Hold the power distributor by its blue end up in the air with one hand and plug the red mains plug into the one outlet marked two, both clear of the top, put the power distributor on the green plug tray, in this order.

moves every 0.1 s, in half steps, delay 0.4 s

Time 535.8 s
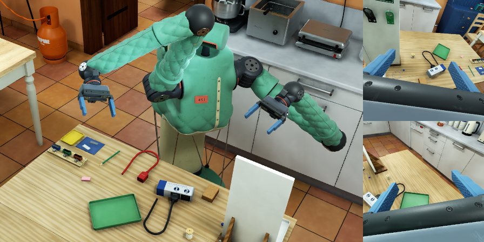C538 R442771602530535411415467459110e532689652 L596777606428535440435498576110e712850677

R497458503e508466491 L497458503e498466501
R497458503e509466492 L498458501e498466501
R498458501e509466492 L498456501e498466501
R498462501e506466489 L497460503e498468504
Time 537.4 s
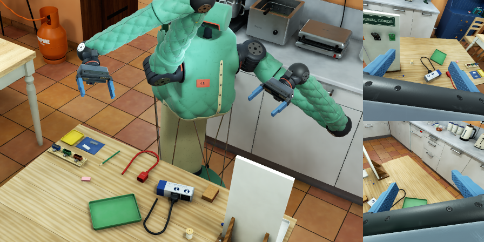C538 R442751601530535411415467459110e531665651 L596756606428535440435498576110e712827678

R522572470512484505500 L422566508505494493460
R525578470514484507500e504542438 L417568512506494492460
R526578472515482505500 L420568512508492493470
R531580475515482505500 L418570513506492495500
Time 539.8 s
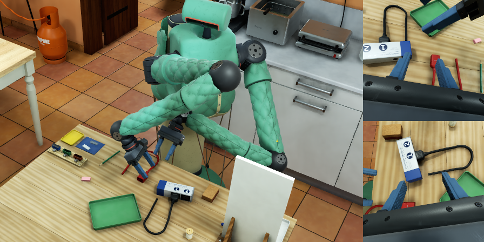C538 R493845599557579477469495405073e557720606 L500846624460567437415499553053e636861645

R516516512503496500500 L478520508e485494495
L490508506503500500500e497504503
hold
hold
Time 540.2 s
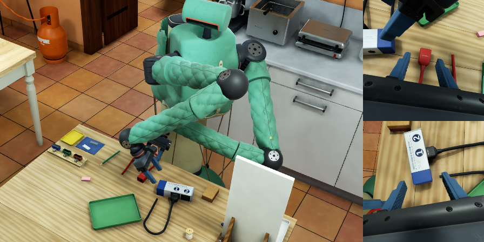C538 R500855603556581485476499403073e566729607 L488858627464570438413501550053e626847634

hold
R501498502
hold
R501496504 L503496503
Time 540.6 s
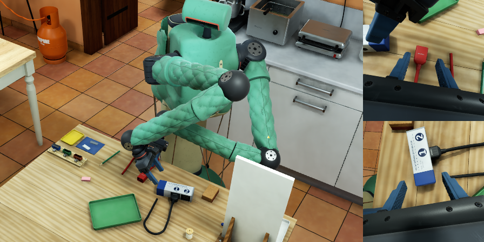C538 R502856604556582486477500403073e567731607 L486860628465571439413500550053e623846633

R501494504 L502494506
hold
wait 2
R504510502501500502500 L500508497
R510524502 L498520494
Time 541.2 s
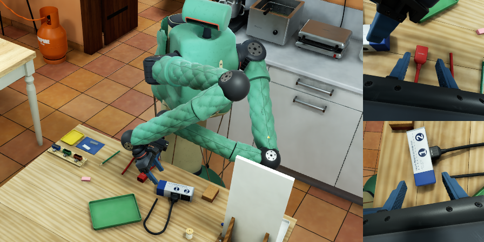C538 R502856604556582486477500403073e567731607 L486860629465571439413500550053e623846633

R514540501 L496530490
R514548498 L494536487
R514548498 L495538486
R513542499 L495534488
R513534502 L495526491
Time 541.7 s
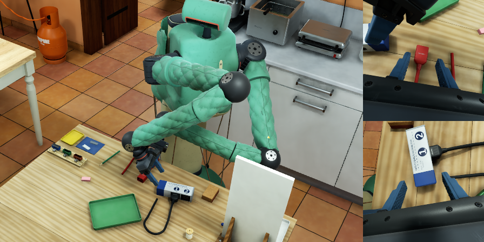C538 R503860604556582487477500403073e569735605 L485863627465571439413500550053e624848634

R510528502 L498522494
R507522502 L499516496
R504516502 L499512496
R503506500
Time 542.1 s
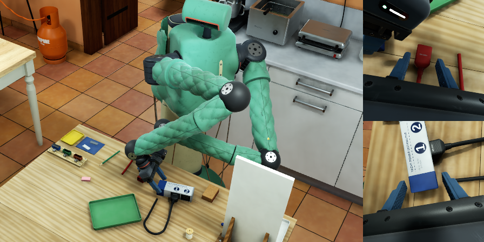C538 R506871603556582487477501403073e569743603 L484872624465571439413500550053e624851636

hold
hold
R501498504498500501460 L500496503500500500460
R500498503500500500460 L500498503500500500460
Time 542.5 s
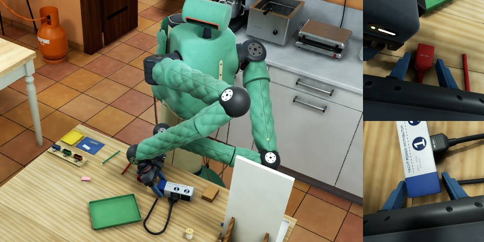C538 R507875603556582487477500403073e570746602 L483875623465571439413500550053e625852637

R500496503500500500460 L501498502500500500460
R501496502500500500460
R501496502500502500490 L501496502498500501466
R500496503500500500490
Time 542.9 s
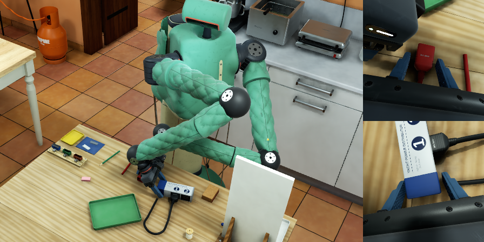C538 R508876603556582487477500403067e570746602 L483875622465571439413500550053e625852637

R500496503500500500490
hold
hold
hold
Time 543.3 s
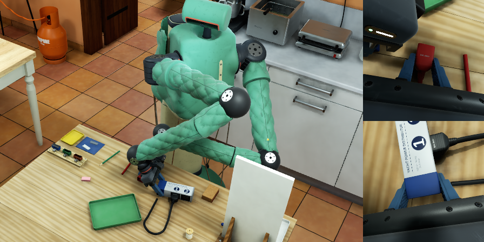C538 R508876603556582487476500403055e570746602 L483876622465571439413500550033e625852637

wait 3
R500496503
hold
hold
R497478503500498500500e498484504 L503482503499502498500
R493460501500496500500e498470510 L501464502e505478488
R487436498498494501500e499456517 L501444502500502500500e504470483
R483420496499490498500 L503430500500504500500
R475414493499482498500 L504414499500506500500
R467420489499474498500 L504404499500508500500
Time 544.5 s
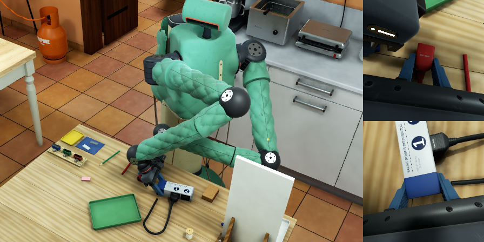C538 R507875603556582487477501403055e570745602 L484874622464571439414500550033e625852636

R463436485499468498500 L505398496500510500500
R461456483499464498500 L506402492500514500500
R460472485499464498500 L510412484500524500500e535444482
R461480486499464498500 L511424482500530500500e552446486
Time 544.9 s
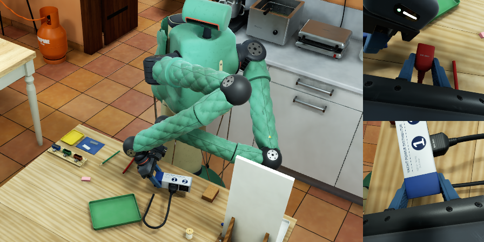C538 R502857602556583494489500401055e568731607 L484857622462571440416500554033e625841631

R464486486499464498500 L513440481501534502500
R463488488499466498500 L513458481501534502500
R461490486502466499500 L513468481500534500500
R460488485502464499500e475514477 L513474481500534500500
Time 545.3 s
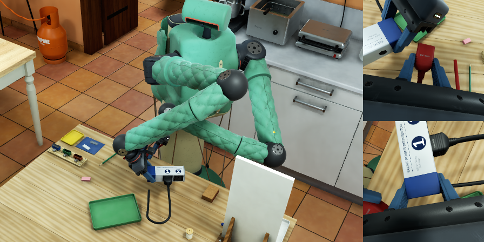C538 R494850598556582507512500401055e565730605 L485840619456571445422501563033e628832627

R460490485499464498500e476512479 L511480479500536500500
R461490486499464498500e480516480 L513484481500536500500
R461490486499464498500e481518482 L512488484500534503500
R458488486499464498500e481518482 L515490481500534503500
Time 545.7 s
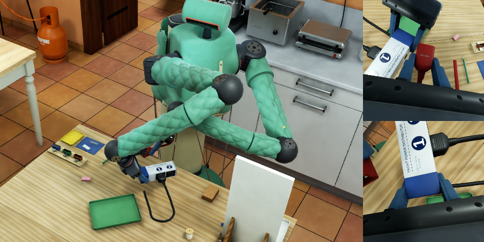C538 R486848595552582522539501408055e560732601 L488830615444571458441500580033e638824626

R461488486500466500500e483518483 L514490482500534500500
R460490485500464500500e487518485 L514490482500534500500
R460490485502464499500e485520483 L512494484500534500500
R460490485502464499500e484518485 L514494482500534500500
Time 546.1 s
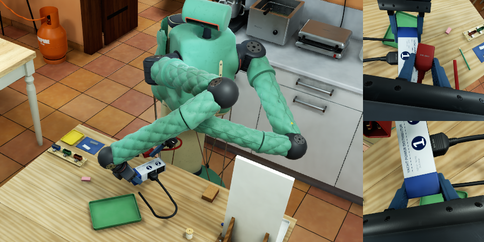C538 R477847591544582536563500423055e556733598 L490827610434571474464500593033e647819627

R460488485500466500500 L511496482500534500500
R461490486499468498500 L507500486500534500500
R468490488500472497500 L496510490500534500500
R475492490502478499500 L483524493500532500500
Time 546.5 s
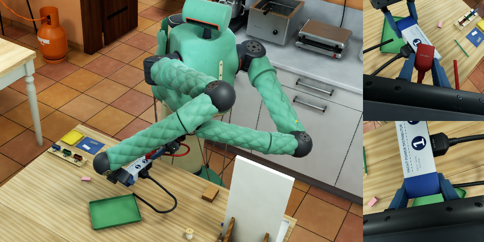C538 R466845587531582548584500446055e553736595 L493826605429571494493501600033e652816628

R482492495501484502500 L462540502500522500500
R489492496500488500500 L448548511499512498500
L449546515
R500494503 L461536513
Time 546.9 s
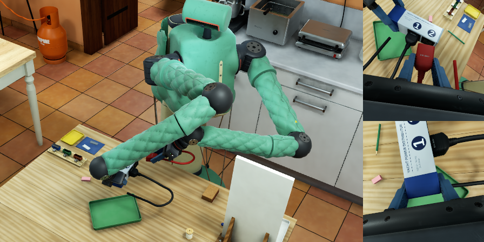C538 R458844584519582553594499467055e551737594 L493828601430570513518500598033e647819627

L472524511
R501494502 L481514509
L491506505
hold
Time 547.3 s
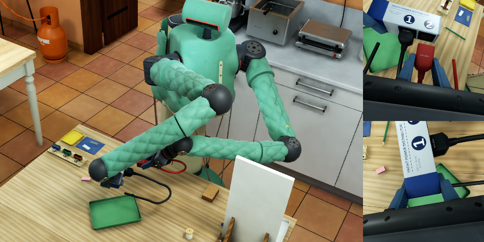C538 R456844583515583554597500474055e551737594 L484837602432571518527500596033e639823626

R503494503503500497500
hold
R500494503
L501496504
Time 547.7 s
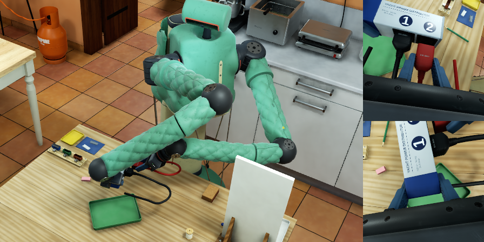C538 R456844583515583554596500474055e551737594 L479841604432571518526501596033e636826626

hold
L500496503
L494494502503500500500
L488492505504502499500
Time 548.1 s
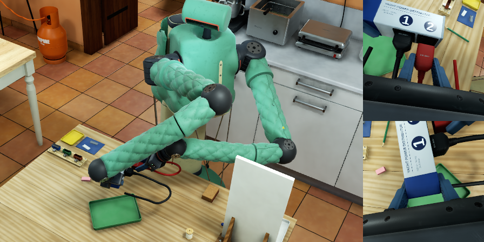C538 R456844583516582555596499474055e551737594 L479841604432571518526501597033e636825626

L487494506
L490496506
L491496508
L492496507
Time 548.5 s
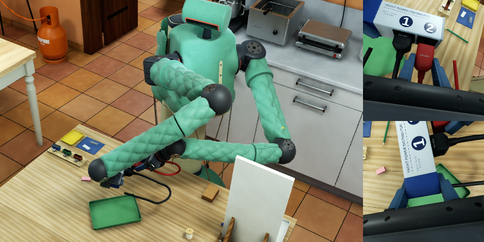C538 R456844583516582555596499474055e551737594 L478841604432571519526499596033e635826626

R503494503 L491496505
R504496502500504500500 L490496506
R504496502500506500500 L490496506
R506494500500506500500 L490494506
